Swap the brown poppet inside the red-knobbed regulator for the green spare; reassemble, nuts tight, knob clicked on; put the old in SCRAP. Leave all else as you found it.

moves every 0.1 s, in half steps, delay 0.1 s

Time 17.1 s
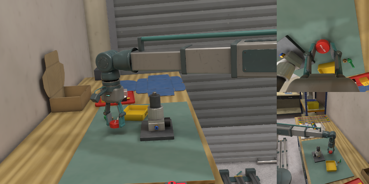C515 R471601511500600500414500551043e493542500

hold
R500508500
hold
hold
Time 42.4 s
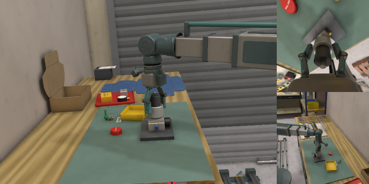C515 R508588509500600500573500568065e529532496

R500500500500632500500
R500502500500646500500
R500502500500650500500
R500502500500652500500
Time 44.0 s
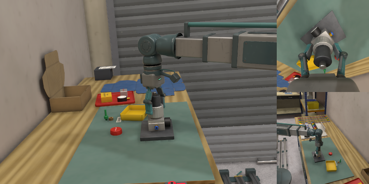C515 R508588509500600500431500428065e529533495

R500502500500652500500
R500502500500652500500
R500500500500652500500
R500500500500654500500
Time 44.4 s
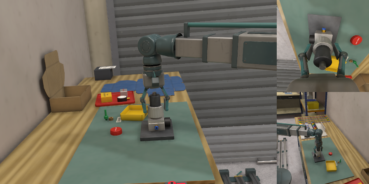C515 R508589509500600500400500503065e529533495

R500500500501654502500
R500500500501654502500
R500500500500654500500
R500500500500646500500
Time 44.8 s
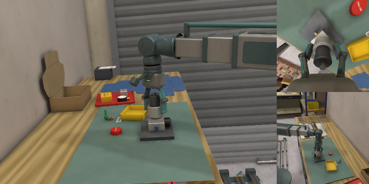C515 R508589509500600500443500582065e529533495

R500500500500606500500
R500500500500562500500
hold
R500500500500508500480
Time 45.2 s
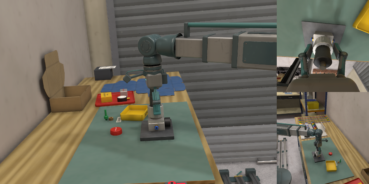C515 R508589509500600500494500600065e529533496

hold
hold
hold
hold
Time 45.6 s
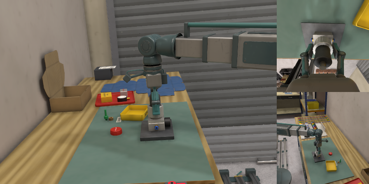C515 R508589509500600500498500600056e529533496

hold
R500500500500492500500
R500500500500454500500
R500500500500408500500
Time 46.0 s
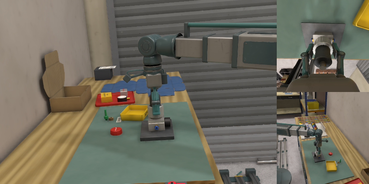C515 R508589509500600500497500600055e529533496

R500500500500372500500
R500500500500354500500
R500500500500350500500
R500498500500348500500
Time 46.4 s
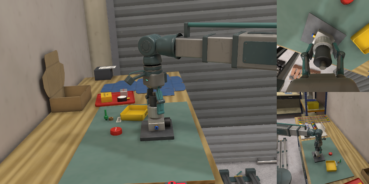C515 R508589509500600500435500576055e529533495

R500498500500346500500
R500498500500346500500
R502498499500346500500
R502498499500346500500
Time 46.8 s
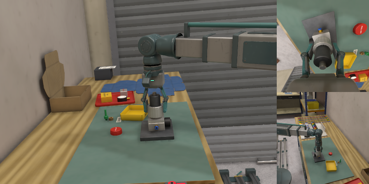C515 R508588509500600500401500514055e529533495

R502498499500346500500
R502498499500346500500
R502498499500346500500
R502498499500346500500
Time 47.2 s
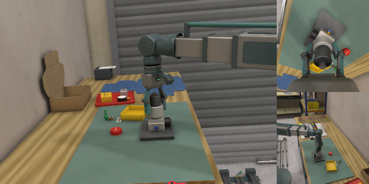C515 R508588509500600500423500436055e530533495

R502498499500346500500
R502498499500346500500
R502498499500348500500
R502498499500348500500
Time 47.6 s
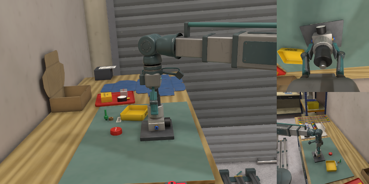C515 R508588509500600500507500400055e530533496

R502496499500346500500
R502496499500346500500
R502496499500346500500
R502496499500346500500
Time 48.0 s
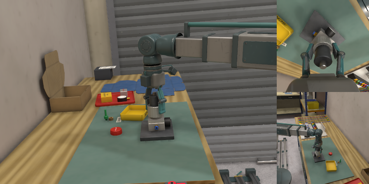C515 R508588509500600500572500430055e530533496

R500496500500346500500
R500496500500346500500
R500496500500346500500
R500496500500354500500
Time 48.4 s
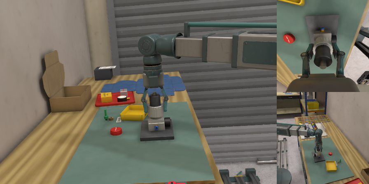C515 R508588509500600500599500517055e529533496

R500496500500386500500
R500496500500426500500
R500498500500462500500
hold
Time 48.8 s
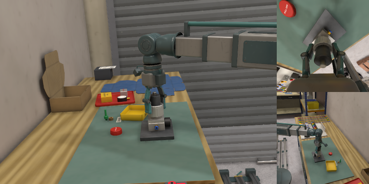C515 R508588509500600500574500567055e529532496

hold
hold
hold
R500488500
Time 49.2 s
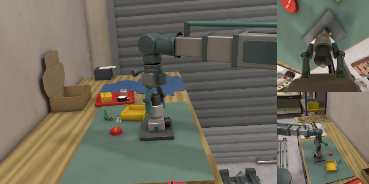C515 R508588509500600500569500573055e529532496

R500470500
R500440500
R500410500500502500500
R500382500500516500500
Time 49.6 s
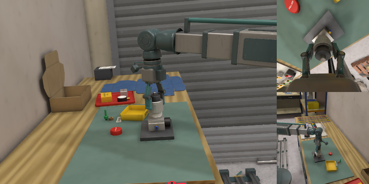C515 R508582509500600500569500572055e529529496

R499368498500532500500
R488366491500546500500
R473374479500552500500
R452398464500554500500
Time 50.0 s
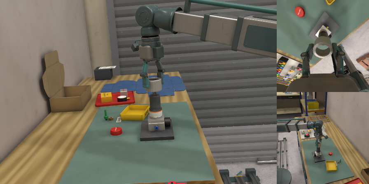C515 R507559507500600500582500557055e528508495

R435426451500554500500
R421466443500552500500
R415502437500552500500
R415544437500552500500
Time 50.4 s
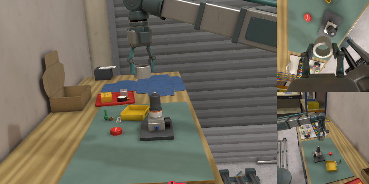C515 R496551499500600501595500531055e517501488

R422576440498554501500
R432602450498554501500
R444618457498554501500
R454630467500554500500
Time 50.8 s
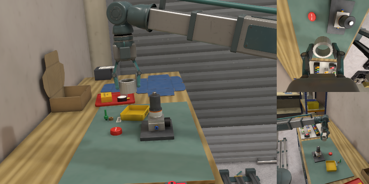C515 R484565491500600500600500502055e507513481

R465636472500554500500
R474640481500554500500
R482640485501552502500
R488628491501552502500
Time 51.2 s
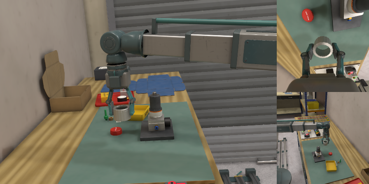C515 R479584487501600500597499476055e503527479

R494610494501550502500
R498582497500538500500
R500556500
R500530500
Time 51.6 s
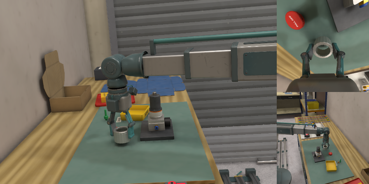C515 R478601486500600500588500453055e502543478

hold
hold
hold
R500502500500500500510
R500502500500500500509
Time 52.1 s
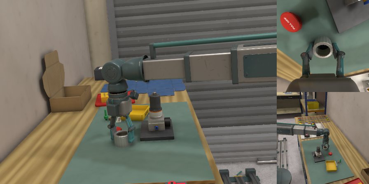C515 R478604486500600500587500451055e502546478

hold
R500500500
hold
hold
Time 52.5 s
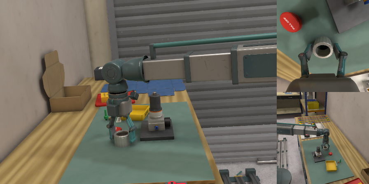C515 R478604486500600500587500451065e502546478

R500490500
R500476500
R500448500500514500500
R503418501500542500500
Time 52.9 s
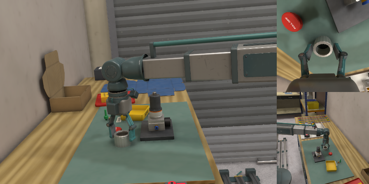C515 R478602486500600500587500451065e502545478

R508394505500570500500
R514382512500586500500
R525382518500592500500
R534390526500594500500
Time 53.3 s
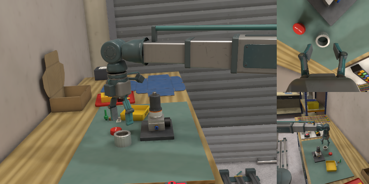C515 R479586487500600500564500423065e503533478

R548400536500594500500
R561410547500594500500
R575424555500594500500
R586442565500596500500
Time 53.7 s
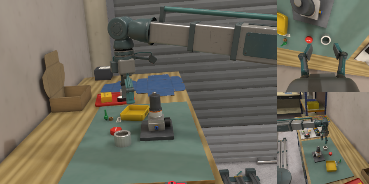C515 R489568494500600500512500401065e511516484

R593464568500596500500
R596488570499596498500
R585510563499594498500
R564526548500594500500
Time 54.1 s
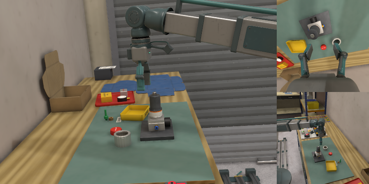C515 R503565505500600500460500408065e525513493

R539528530502578499500
R518520515502552499500
hold
hold
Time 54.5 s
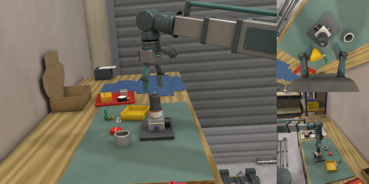C515 R508568509500600500432500426065e529516496

hold
hold
R500514500500514500500
R502532499500530500500
R502560499500542500500
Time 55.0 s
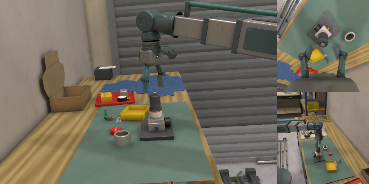C515 R508569509500600500430500429065e529516496

R500582500500548500500
R499592498500550500500
R499588498500550500500
R500570500500550500500
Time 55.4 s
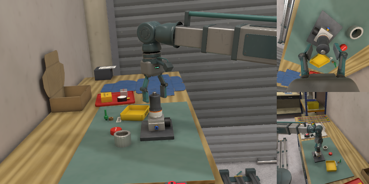C515 R508582509500600500413500451065e529528495

R500550500500546500500
R500528500501534502500
R500514500
hold
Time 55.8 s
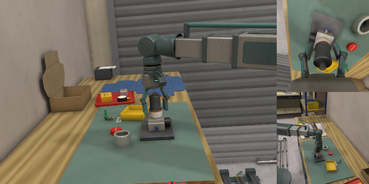C515 R508590509500600500404500473065e529534495

R500502500500502500470
R500500500
hold
hold
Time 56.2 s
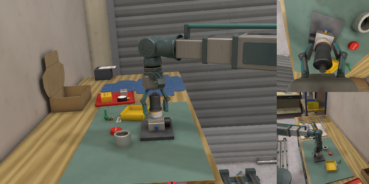C515 R508590509500600500403500474061e529534495

hold
hold
hold
hold
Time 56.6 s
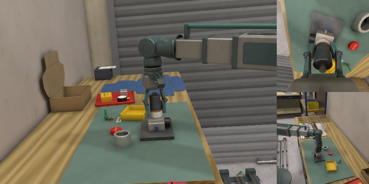C515 R508590508500600500403500474045e529534495

R500486500
R500468500
R501448497
R499436491500504500500
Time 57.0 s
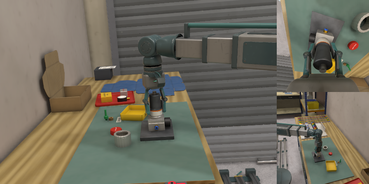C515 R508588509500600500403500474045e529533495

R496436467500516500500
R493444441500532500500
R490464415500544500500
R488484400500550500500
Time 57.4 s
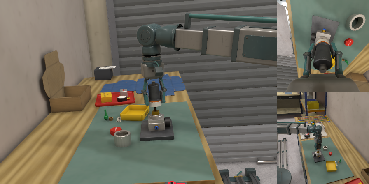C515 R508579505500600500402500481045e529525492

R489510397498554501500
R488532402498554501500
R489554413498554501500
R490570426500554500500
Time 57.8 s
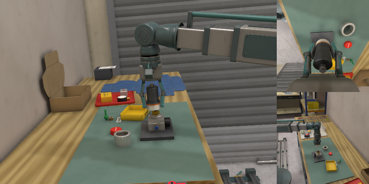C515 R506579487500600500401500513045e528526476

R493584441500554500500
R495594454500554500500
R497596469498552501500
R498592480498550501500
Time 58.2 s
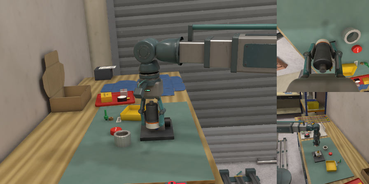C515 R504593478500600501409500541045e528538468

R499574491498536501500
R500554496
R501530497500508500500
hold
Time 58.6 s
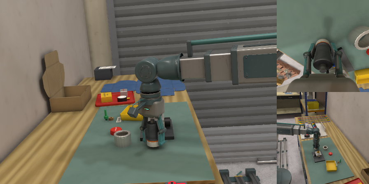C515 R504604476500600500418500557045e528546468

hold
hold
R500500500500500500514
hold
hold
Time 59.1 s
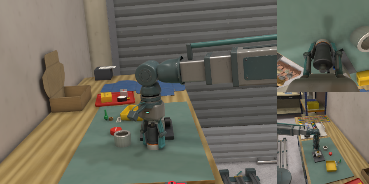C515 R504606476500600500419500558045e528547468

hold
hold
hold
R500498500
R500484500
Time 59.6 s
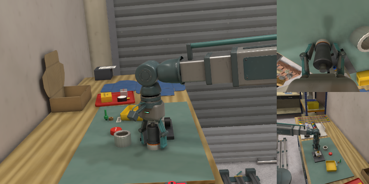C515 R504606476500600500419500558059e528547468

R500464500500502500500
R500430500500508500500
R500402500500518500500
R502392503500532500500
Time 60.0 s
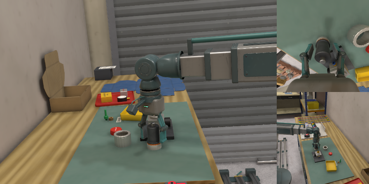C515 R504599476500600500420500560059e528543468

R502398511500544500478
R505416535500552500500
R507432566500556500500
R512450600500558500500
